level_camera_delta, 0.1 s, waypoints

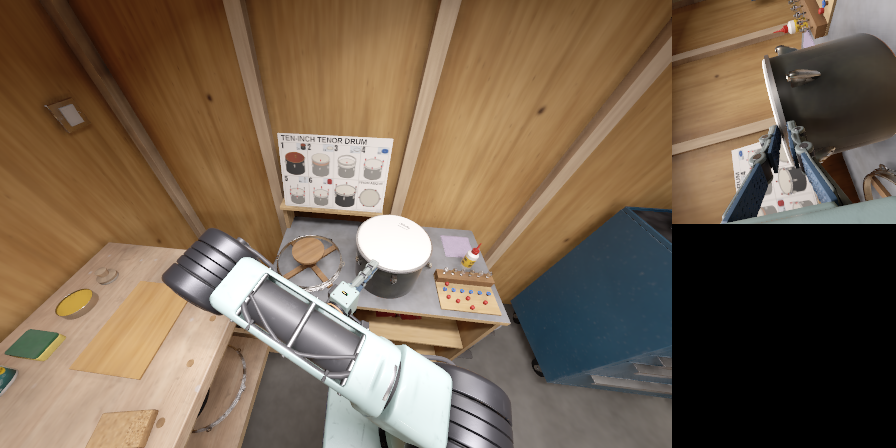R 116 613 406, 62 5 78, -3 100 -4, 13. Base. Camera 808, 0 71 70, 100 0 0

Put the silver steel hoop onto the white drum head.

R490500490500500500513 B500500500
